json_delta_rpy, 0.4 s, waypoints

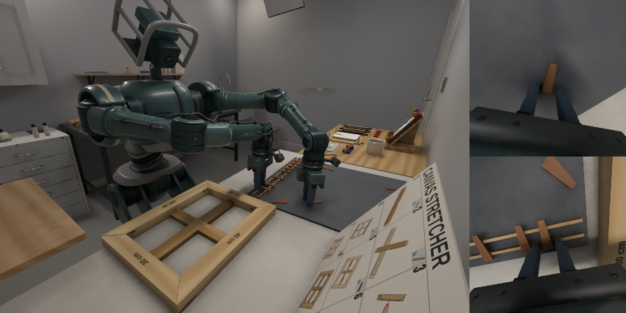R 389 147 29, 0 1 -100, 1 -100 -1, 28. L 571 163 20, 1 1 -100, 60 -80 0, 30. Base. Camera 757 -507 422, -56 75 -35, 80 60 0

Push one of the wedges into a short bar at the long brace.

{"right": {"position": {"x": 0.1, "y": 0.2, "z": -2.2}, "grip": 0.00}, "left": {"position": {"x": 0.1, "y": 0.1, "z": -2.0}, "rotation": {"roll": -0.2, "pitch": 0.4, "yaw": 0.0}, "grip": 0.00}, "base": {"forward": -0.3, "left": -0.2, "turn_left": 0.0}}
